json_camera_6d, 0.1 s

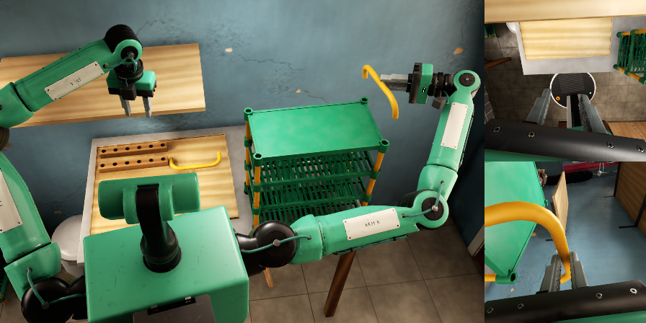R 404 -227 1312, -96 -11 27, -14 -63 -77, 14. L -275 -132 1217, -1 65 76, 100 8 -5, 44. Base. Camera 1363, 0 -66 -75
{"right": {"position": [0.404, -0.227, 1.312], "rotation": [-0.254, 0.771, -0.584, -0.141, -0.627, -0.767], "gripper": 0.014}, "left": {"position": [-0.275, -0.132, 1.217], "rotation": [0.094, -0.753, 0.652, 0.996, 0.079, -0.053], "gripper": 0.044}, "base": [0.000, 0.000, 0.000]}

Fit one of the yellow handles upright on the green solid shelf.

{"right": {"position": [0.406, -0.206, 1.315], "rotation": [-0.309, 0.731, -0.608, -0.058, -0.653, -0.755], "gripper": 0.000}, "left": {"position": [-0.274, -0.132, 1.216], "rotation": [0.094, -0.753, 0.651, 0.995, 0.079, -0.052], "gripper": 0.044}, "base": [0.000, 0.000, 0.000]}
